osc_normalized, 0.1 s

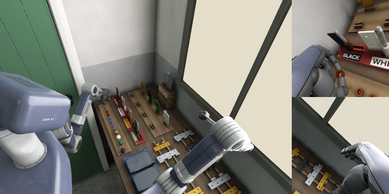R 581 -198 1170, 0 0 -100, 100 0 0, 96, tips 15 -12 123, 21 106 124, 4 106 125, -13 107 122, -28 104 102. L 404 555 932, 4 3 -100, -77 -63 -5, 6, tips 18 -32 107, 18 -60 108, 7 -45 65, -10 -41 58, -21 -41 52. Base. Camera 134 -327 1749, 42 63 -66, 83 -55 0

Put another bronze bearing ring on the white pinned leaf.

[0.000, 0.000, 0.000, 0.000, 0.000, 0.000, -1.00, 0.000, 0.000, 0.000, 0.000, 0.000, 0.000, 0.000, 0.000, 0.000, 0.000, 0.000, 0.000, 0.000, 0.000, 0.000, 0.065, -0.052, 0.085, 0.000, 0.001, -0.114, 1.00, 0.000, 0.000, 0.000, 0.000, 0.000, 0.000, 0.000, 0.000, 0.000, 0.000, 0.000, 0.000, 0.000, 0.000, 0.000, 0.000, 0.000, 0.000]
